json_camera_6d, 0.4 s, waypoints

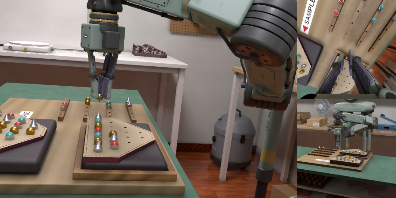R -112 -20 752, -9 97 22, 80 -6 59, 12. Camera 258, 9 -97 -21
{"arm": {"position": [-0.112, -0.020, 0.752], "rotation": [-0.587, -0.230, 0.776, 0.804, -0.056, 0.592], "gripper": 0.012}}

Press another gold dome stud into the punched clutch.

{"arm": {"position": [-0.080, 0.001, 0.669], "rotation": [-0.588, -0.223, 0.778, 0.804, -0.057, 0.592], "gripper": 0.000}}
